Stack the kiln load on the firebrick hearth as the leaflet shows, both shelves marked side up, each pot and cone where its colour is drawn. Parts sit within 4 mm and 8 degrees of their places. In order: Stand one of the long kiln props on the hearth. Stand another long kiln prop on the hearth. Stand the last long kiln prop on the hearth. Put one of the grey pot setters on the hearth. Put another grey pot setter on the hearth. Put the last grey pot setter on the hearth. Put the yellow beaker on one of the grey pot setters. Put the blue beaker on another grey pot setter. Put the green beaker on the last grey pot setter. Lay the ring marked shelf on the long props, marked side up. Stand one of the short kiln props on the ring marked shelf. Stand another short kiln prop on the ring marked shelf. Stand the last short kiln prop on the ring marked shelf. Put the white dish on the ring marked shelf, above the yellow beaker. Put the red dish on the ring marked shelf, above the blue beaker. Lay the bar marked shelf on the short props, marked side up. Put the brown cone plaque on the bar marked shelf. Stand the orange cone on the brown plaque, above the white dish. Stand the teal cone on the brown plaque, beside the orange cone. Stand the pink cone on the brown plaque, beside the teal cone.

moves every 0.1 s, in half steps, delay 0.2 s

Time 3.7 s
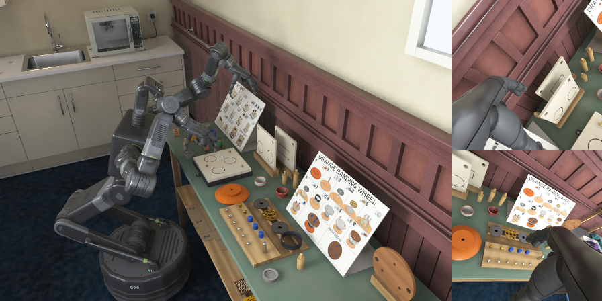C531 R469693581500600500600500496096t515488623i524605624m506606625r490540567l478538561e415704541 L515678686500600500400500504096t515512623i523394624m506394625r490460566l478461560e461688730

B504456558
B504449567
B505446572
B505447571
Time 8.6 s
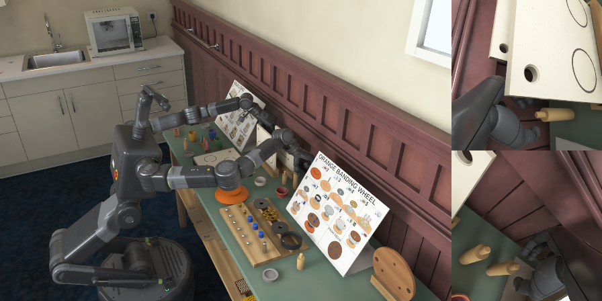C531 R580748612506598480596500529036t515521624i524572625m506572625r490540566l479539559e494716565 L551748713522591534416500554036t515479624i524427625m507427625r490459566l479461560e447723722

hold
L496498500
hold
L496506500t500499500i500501500m500501500
L498524501499502498500t501489498i499505499m499505499r500500498l500500499
L499542503t500499500i500501500m500501500r500501500l500501500
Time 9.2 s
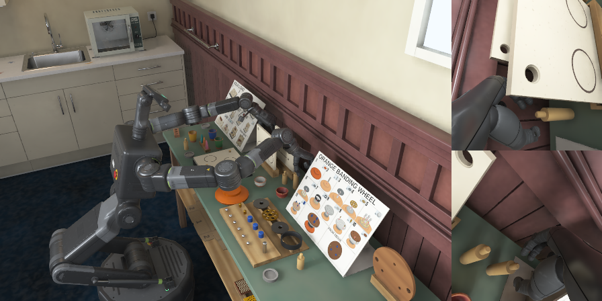C531 R580748612506598480596500529036t515521624i524572625m506572625r490540566l479539559e494715565 L550748713522591534416500554036t515479624i524427625m507427625r490459566l479461560e446723722

L499550503t501488498i499506499m500506499r500500499l500500499
L497544502t499503501i500499501m500500501r500500501l500500501
L496532500t499498500i500504500m500504500
L496516500t499504501i501503500m500504500
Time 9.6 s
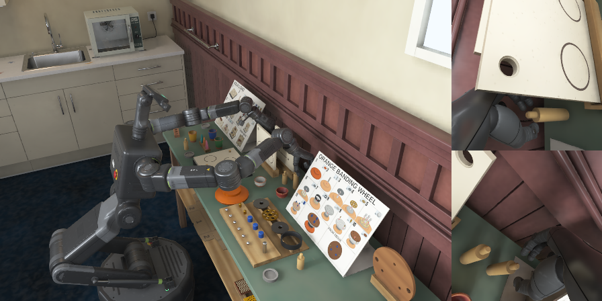C531 R580748612506598480596500529036t515521624i524572625m506572625r490540566l479539559e494715565 L551755713522591534416500555028t516473624i523430625m506430625r490460566l479461559e446727723

Li501505500m500505500
Li500504500m500504500
L497498502t501493498m500502499r500500499l500500499
Lt502476493i498509497m499509496r500500497l500500498
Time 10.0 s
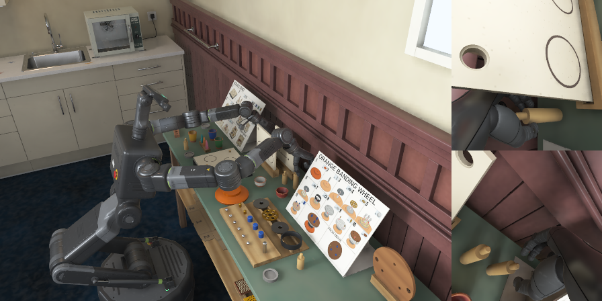C531 R580748612506598480596500529036t515521624i524572625m506572625r490540566l479539559e494715565 L551760713522591534416500555023t515473624i524434625m506435625r490460566l479461560e446730724

Lt505462483i497517493m499516491l501500497
Lt505461481i497520491m499519490r500500497
L497488499t505462481i497522491m499521490r500500497l501499497
L497468499t504463482r500500497
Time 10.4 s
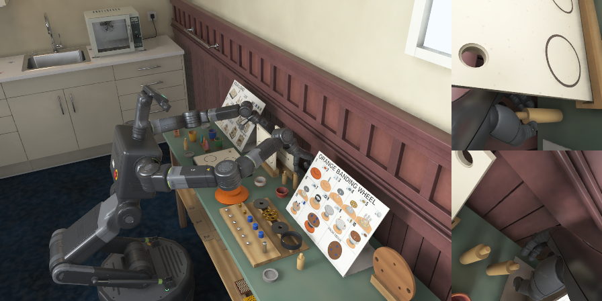C531 R580748612506598480596500529036t515521624i524572625m506572625r490540566l479539559e494715565 L551760713522591534416500555018t515469623i523436625m506436625r490460564l478461558e446730724

L493442500t504465483i497521492m500519491r500500497l501500498
L481418504500498500500t502467485i498520492m502516492r500500497l500500498
L468404505t501471488i499517494m501514494l500500498
L454400504t499474490i499514495m500512495r500499497l500500498e481452527
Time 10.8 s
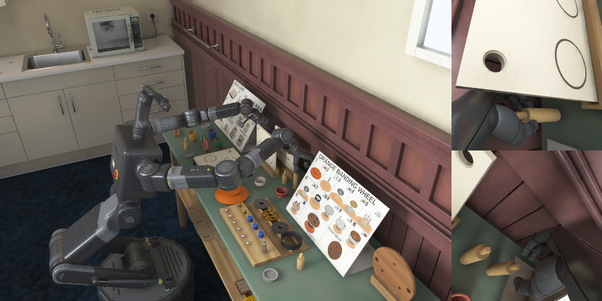C531 R580748612506598480596500529036t515521624i524572625m506572625r490540566l479539559e494715565 L551755713522591534416500555016t516469623i522436625m504438624r490460561l479460555e446727723

L438406501t499477492i498513496m500511496l500499498e472462539
L425418498500498500500t499480493i498512496m500511495e465474548
L411436490t499482494i498511497m500509496r500499499e461488553
L401460481t499483494i499510497l500499499e455500558
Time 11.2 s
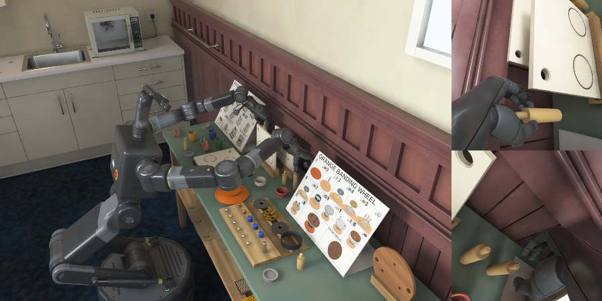C531 R580748612506598480596500529036t515521624i524572625m506572625r490540566l479539559e494715565 L543737714522591534416500554017t516469624i524436625m506437625r490459558l479460552e442719729

L395484475t499481494m500510496r499499499e453510558
L396508468t500479493i498511496m499511495r499499499
L397522463t501478492i498512496r499499499
L400536459t501477492i498511496m500512495
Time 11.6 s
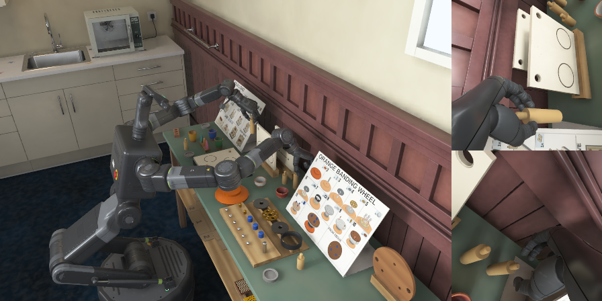C531 R580748612506598480596500529036t515521624i524572625m506572625r490540566l479539559e494716565 L525728710523591534416501554018t515470624i524437625m506437625r490458557l478459551e433718741

L407542459t502476491i498512496m500512494
L418546462498502501500m500513494r500499500
L432546468
L453542479t502475491e480520514
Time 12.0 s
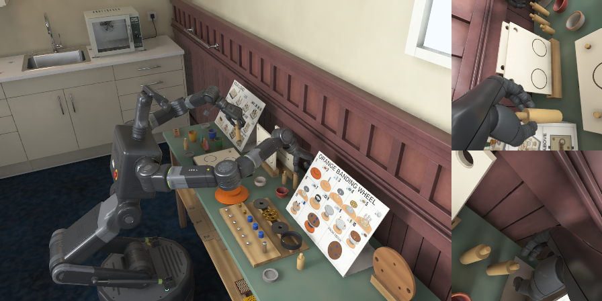C531 R580748612506598480596500529036t515521624i524572625m506572625r490540566l479539559e494716565 L506734703523591535416501554018t514470624i524437625m506437625r489458556l478458551e425723749

L474532487
L488516495
hold
Lt501477492m500512495
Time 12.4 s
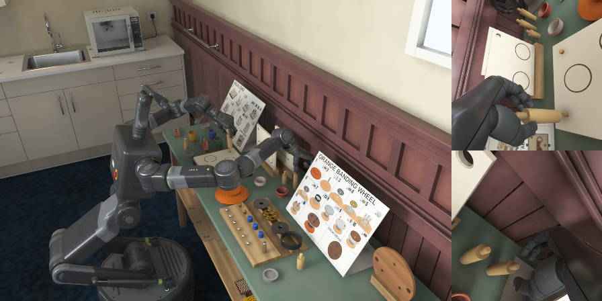C531 R580748612506598480596500529036t515521624i524572625m506572625r490540566l479539559e494715565 L496742698523591534416501554017t514470624i524437625m506437625r490457556l478458551e421727752

hold
hold
L499498498
L500500500498500501500
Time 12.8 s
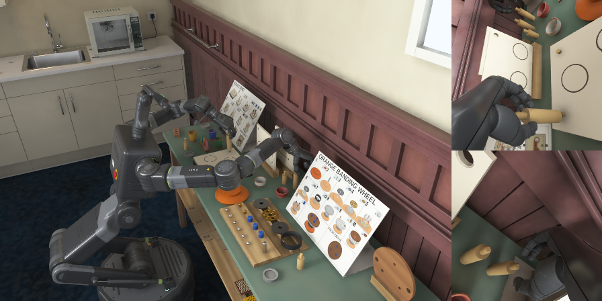C531 R580748612506598480596500529036t515521624i524572625m506572625r490540566l479539559e494715565 L496743698522591534416501554018t514470624i524437625m507437625r490457556l478458551e420728752

L500504500495500503500t502478493i498511497m499511495
L501506502493500504500
L500510500
R497498499t500502500i500498500m500498500 L500512500t501480493i498510496
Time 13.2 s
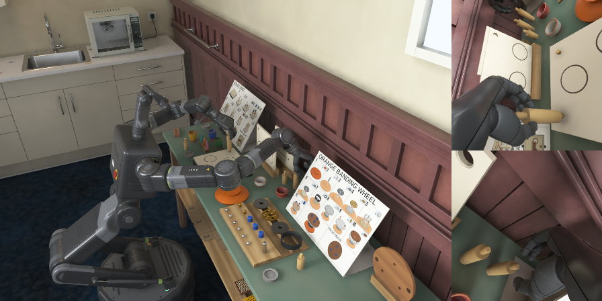C531 R580748612506598480596500529036t515521624i524572625m506572625r490540566l479539559e494715565 L496744698521592532416500554018t514470624i524437625m506437625r490457556l478458551e421728752

R497514499t500505499m500498499r500500499 L497512499t501481494i498509497m500510496
R499534498t500501500i500499500m500499500r500499500 L498512501t501482494
R499548498t500506499i500497499m500497499r500500499 L498510501t501481494
R500552500t500499501i500499500m500500501r500500501l500500501 L500508500t501484495i499508497m499509496
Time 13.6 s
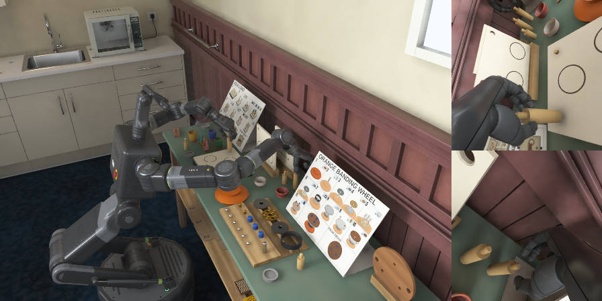C531 R580750612506598480596500529031t515524624i524571625m506570625r490540566l479539559e494716565 L496747698520593531416501554018t514470624i524437625m506437625r490457556l478458551e420730753

R498540501t500503500i500496500m500496500r500501500 L497504499t500493498i499504499m500504498
R497524499t500503500m500496500 Lt500501500i500499500m500499500
R497508499t500505500i500495500m500495500 Lt500501500
Ri500495500m500496500 Lt500501500i500498500m500498500
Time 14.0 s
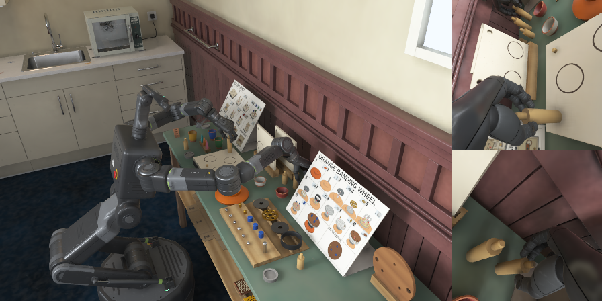C531 R580759612506598480596500529027t515526624i524568625m506568625r490541566l478539560e494720564 L496749698520593531416501554019t514471624i524436625m506436625r490457556l478458551e420731753

Rt500503500m500497500r500499500 Lt500502500i500498500m500498500
Rt501513496i499494498m500494498r500500499l500500499 Lt500504500i500495500m500495500
Rt503529488i498487495m500488494r500500497l501500497 Lt501505500i500495500m500495500r500500503l500500503
Rt504536483i497483493m499484492 Lr500502506l500501503
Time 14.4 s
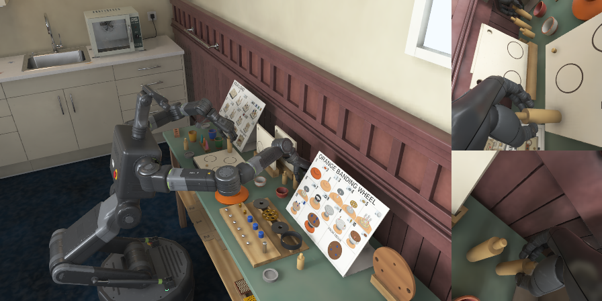C531 R581760612506598480596500529020t515528625i524564626m506564625r490540566l478539560e494721563 L496749698520593531416501554024t514473624i524434625m506434625r490457556l478458551e420731753

R496494500t504532486i498484494m499485493r500500497 Lr500501504l501502506
R494480501t503532486i498482494m500483493r500500497l501500497 L498480501r500502506l501501503
R492460502499500498500t503530487 L497458502l500500503
R478448510t502528488i497484494m500485493r500500497 L495440507r500502503l500500502
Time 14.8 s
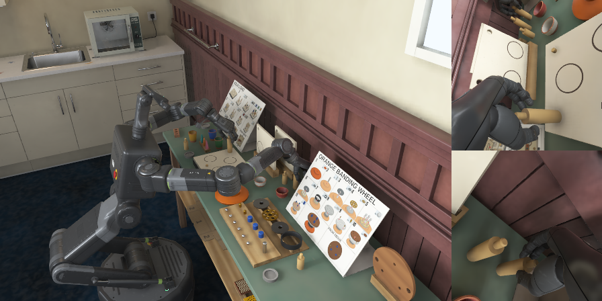C531 R580760612506598480596500529016t516532623i524564625m505564625r490540563l479539557e494721563 L496749698520593531416500554033t515477624i524429625m506429625r490458561l478460556e420731753

R460448519t502525490i497487495m499487494r500500497l500500498 L490438515498500501500t500502500i500498500m500498500r500500502
R435454528t501520493i497489497m499489496l500500498 L486448531t500508500i500492500m500492500
R415458538t501518494i498490497m499491496r500501497l500500498 L481460546497500502500t500513500i500487500m500487500l501500501
R398464548t501516495l500501498 L474474566495500503500t500516500i500484500m500485500
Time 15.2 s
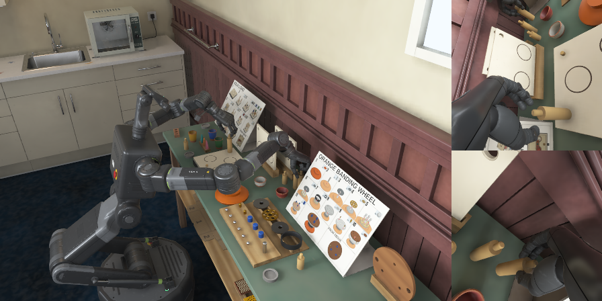C531 R575751614507598480596499529017t516532624i524564625m507564625r490540559l479540554e494718562 L495738700520593530416501554035t515478624i524428625m506428625r490460565l478460558e420727752

R393468551t501515495i499491497m499491496 L468486581493500504500t500511500i500489500m500489500l500501501
R391474552t501516495r499501499 L462500594491500505500l500501501e428510540
R389478551t501520493i498490497m500491496l500501499e498478504 L460508602490500506500
R388482549499500503500t502523491i498488496m500489495r499501499 L459518608491500508500
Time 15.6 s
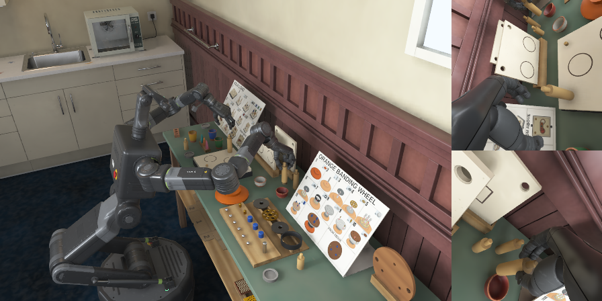C531 R556745623507598480596499529017t516531624i524564625m506563625r490541557l479540552e492714558 L490734713518595527416501555067t515494624i524412625m506412625r490459566l478461559e413726757

R386482550t502524491m500488495r500502499 L459522608491500508500
R389488551t502525491i498486496m500487495l500501500 L459530608491500508500
R389488551t502525490 L460532607490500506500
R389490551t502525491 L461534604490500506500
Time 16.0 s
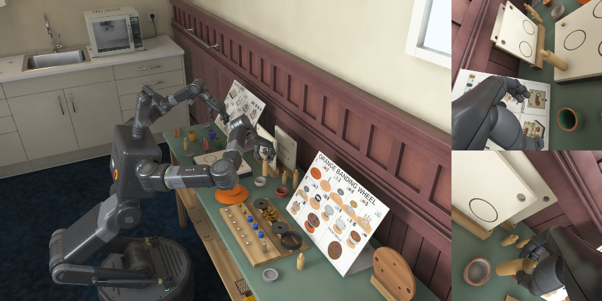C531 R535742633507598480596499529017t516531624i524564625m506563625r490543556l478541551e492710559 L482738734514597520416500555069t515495624i524411625m506411625r490459566l478461560e397729764

R389490551t501523492i498488496m500489495e503470554 L460536602491500508500
R389492551t501520493i498489496m500490495e495444554 L460540602491500508500
R390492550t501517494i498491497m500491496e481420555 L461540599491500508500
R389494548t500516495i498492497m500492497e476418562 L461542599491500508500
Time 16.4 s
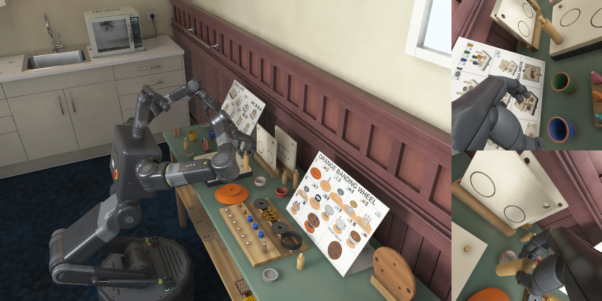C531 R513740644507598480596499529017t516531624i524563625m506563625r490543556l478542551e492706566 L475746755509599513416501555069t515495624i524411625m506411625r490459566l478461560e384732767

R389494548t500515495e470420568 L461540599491500508500
R390500546t501518494i499491497e471438577 L462548598491500508500
R393498546t501520494i499490497m499490496e460432579 L464544597490500506500
R394504545t501522492i498488496m499489495e461446583 L465548590492500507500
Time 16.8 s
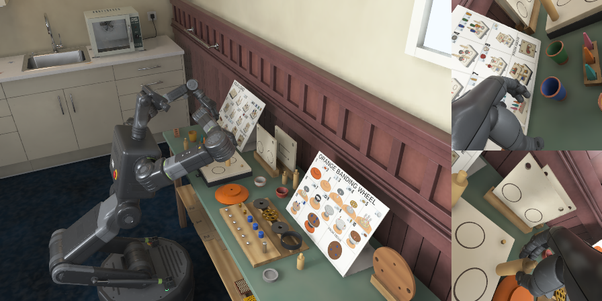C531 R491740654507598479596500529018t515531624i524564625m507563625r490543556l478542551e488691578 L467755775504600505416500555069t515495624i524411625m506411625r490459566l478461560e378734767

R402506543e464462581 L467548579496500505500
R422510534 L475544561
R446514522 L482536541
R471510510 L490518519501500502500
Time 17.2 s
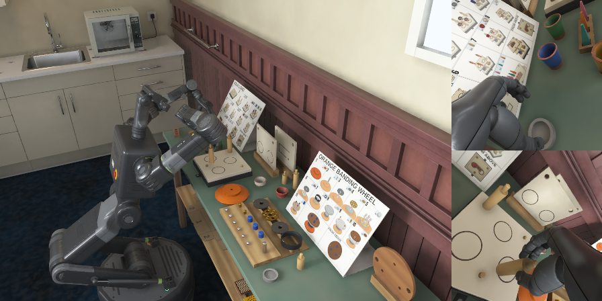C531 R471741663507598480596500529017t515531624i524564625m506563625r490543556l478542551e481680594 L460765792501600500416500555069t515495624i524411625m506411625r490459566l478461560e379735767

R487504501 L496506505
L499498498500500500500
hold
L499496498
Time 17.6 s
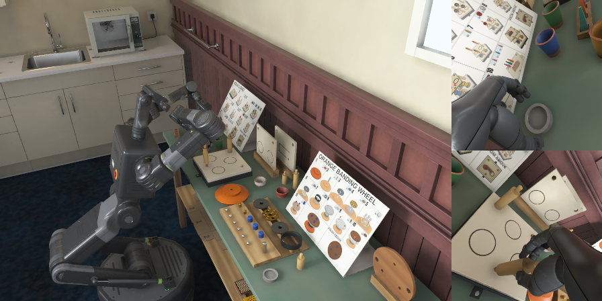C531 R466743665506598480596500529017t515531624i524564625m506563625r490543556l478542551e479679601 L458769796500600500416500555069t515495624i524411625m506411625r490459566l478461560e381736767

R499498498
hold
R501500495 L501496495
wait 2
L501496497
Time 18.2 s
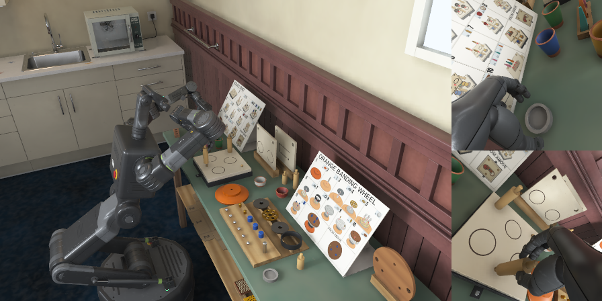C531 R466743665506598480596500529017t515531624i524564625m506563625r490543556l478542551e479679601 L458769796500600500416500555069t515495624i524411625m506411625r490459566l478461560e381736767

hold
hold
R499502498503500498500
R501508497506500499500
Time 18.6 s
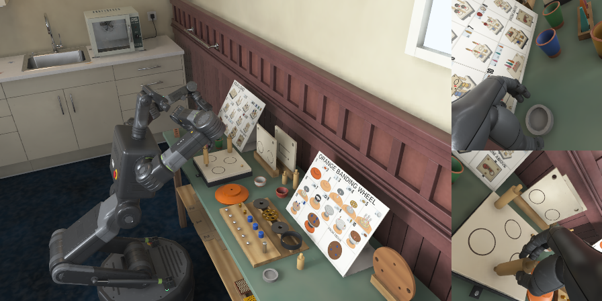C531 R466743665506598480596500529017t515531624i524564625m506563625r490543556l478542551e479679600 L459769796500600500416500555069t515495624i524411625m506411625r490459566l478461560e381736767

R501512497
R501514497
R498514497
R496512498
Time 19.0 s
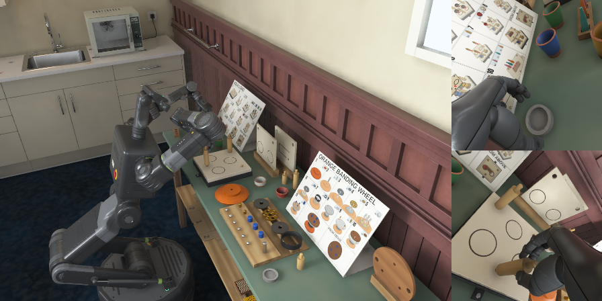C531 R467745665507598482596499529017t515531624i524564625m506563625r490543556l478542551e480680600 L459769796500600500416500555069t515495624i524411625m506411625r490459566l478461560e381736767

R499510498
R499508498t501516495i499491497m500492496
R499506498t500505499i500497499m500497499
Rt500499500i500501500m500501500
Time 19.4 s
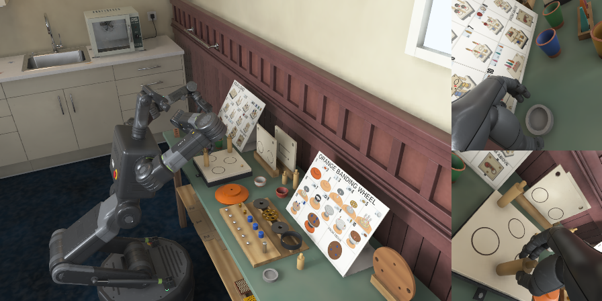C531 R466748665507598482596499529017t515531624i524564625m506563625r490543556l478542551e480681601 L459769796500600500416500555069t515495624i524411625m506411625r490459566l478461560e381736767

Rt500499500i500501500m500501500
Rt500499500i499502500m500502500
Rt500498500i500502500m500502500
Rt500495500i500505500m500505500r500499501l500499501
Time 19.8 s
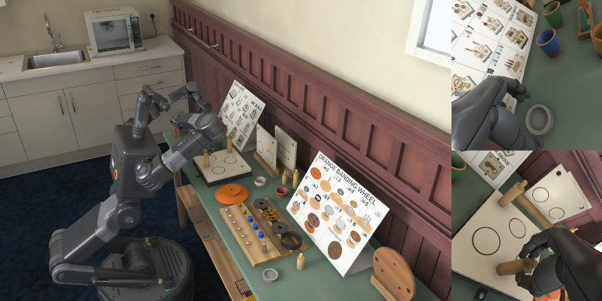C531 R466749665507598482596499529021t515529624i524565625m506565625r490543556l478542551e480682601 L459769796500600500416500555069t515495624i524411625m506411625r490459566l478461560e381736767

Rt500495500i500505500m500505500r500500503l500500503
Rt500496500i500503500r500499504l500499504
R500494496r500497505l501498506
R500476496r500498506
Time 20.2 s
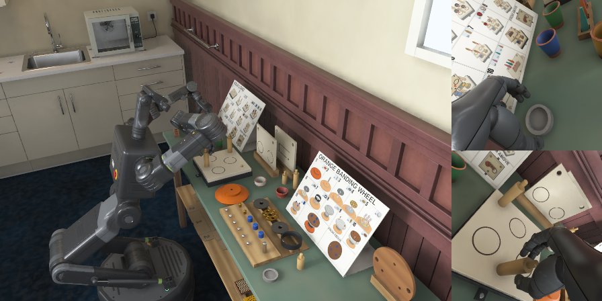C531 R466749665506598482596499529030t515524624i524570625m506570625r490543558l478542553e480682601 L459769796500600500416500555069t515495624i524411625m506411625r490459566l478461560e381736767

R504458491r500500504l500499502
R516454479r500500503l500500502
R534464464501500502500t500497500i500502500m500502500r500500502
R563476445504500502500
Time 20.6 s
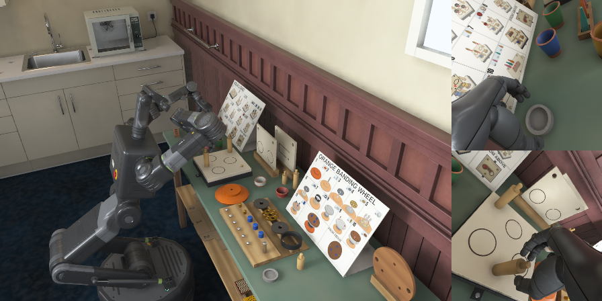C531 R467744664507598482596499529032t515523624i524571625m506571625r490541564l478540558e480680599 L459769796500600500416500555069t515495624i524411625m506411625r490459566l478461560e381736767

R585484435505500501500t500498500
R598492434505500501500l501499501e521532393
R603496438505500501500e513534400
R607498445505500501500
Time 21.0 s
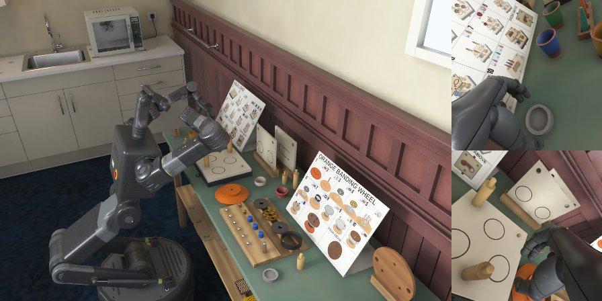C531 R480740654505599485596499529036t515521624i524573625m506573625r490541566l478540559e483682583 L459769796500600500416500555069t515495624i524411625m506411625r490459566l478461560e381736767

R609500448505500501500
R611502452505500501500
R614504454507500500500
R615504459507500500500
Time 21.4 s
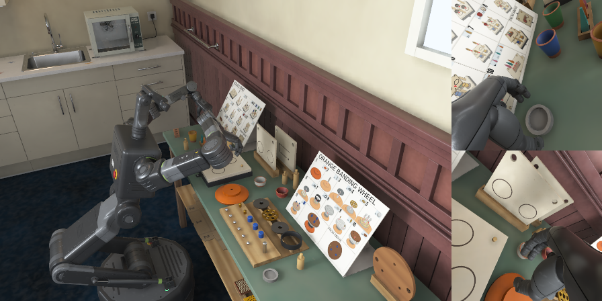C531 R501740644503599488596500529036t515521624i524573625m506573625r490541566l479539560e486690564 L459769796500600500416500555069t515495624i524411625m506411625r490459566l478461560e381736767

R614504461507500500500
R613504464505502501500e503526482
R617506466507502500500e504520491
R616508469507500500500
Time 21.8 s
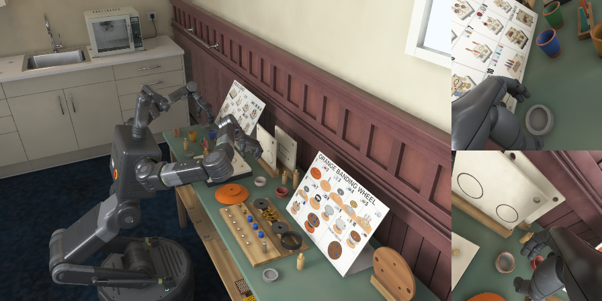C531 R524741636502600492596500529036t515521624i524573625m506573625r490541566l479539560e486698554 L459769796500600500416500555069t515495624i524411625m506411625r490459566l478461560e381736767

R617508471507500500500
R618508475507500500500
R615510479507500500500
R610512482
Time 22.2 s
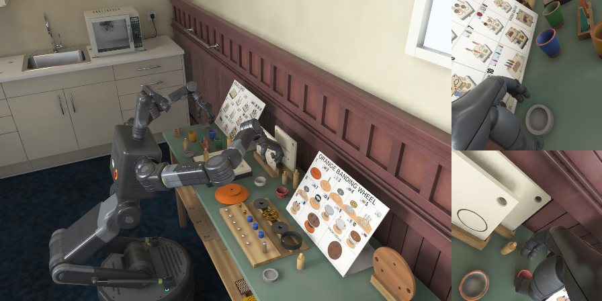C531 R548743630500600496596501529036t515521624i524573625m506573625r490541566l479539560e487702553 L459769796500600500416500555069t515495624i524411625m506411625r490459566l478461560e381736767

R600516485504500500500
R575516493
R549516497
R523508500
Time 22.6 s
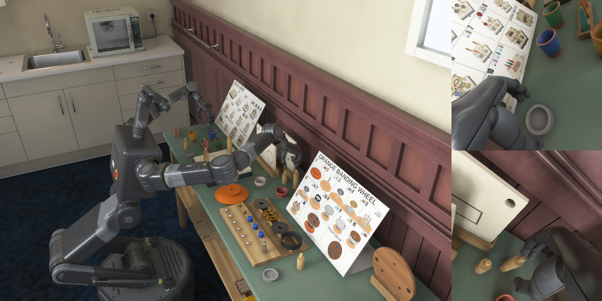C531 R569746627499600499596501529036t515521624i524573625m506573625r490541566l479539560e491707561 L459769796500600500416500555069t515495624i524411625m506411625r490459566l478461560e381736767

hold
hold
hold
hold
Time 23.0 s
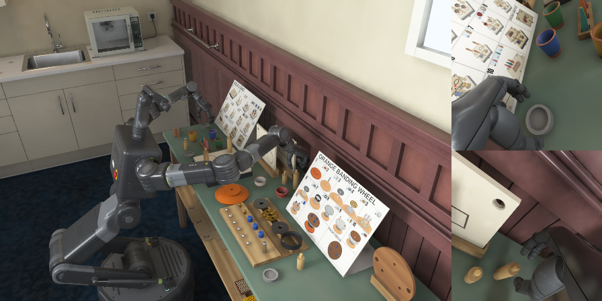C531 R574748627500600500596500529036t515521624i524573625m506573625r490541566l479539560e493709566 L459769796500600500416500555069t515495624i524411625m506411625r490459566l478461560e381736767

hold
R499518498t500502500i500497500m500497500
R497538499502500499500t501509499i499496500m500496499l500500499
R499552498t500502500i500498500m500498500
R499550498t500508499i499496499m500496499r500500499
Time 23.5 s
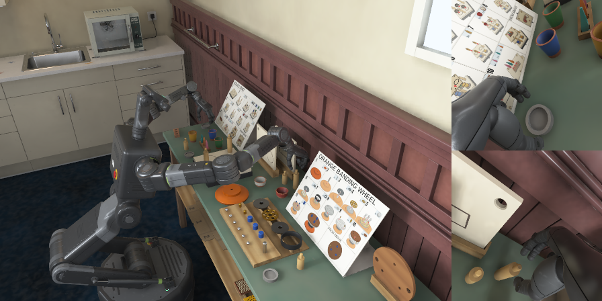C531 R574750627500600500596500529034t515522624i524571625m506571625r490541566l479539560e493709565 L459769796500600500416500555069t515495624i524411625m506411625r490459566l478461560e381736767

R499536498t501519494i499490497m500490497r500500497l500501498
R496522498t500502500i500496500m500496500r500500501l500500501
Rt500496501i501503501m500502501
R499506498t501512497i499495499m500495499r500500501l501500500
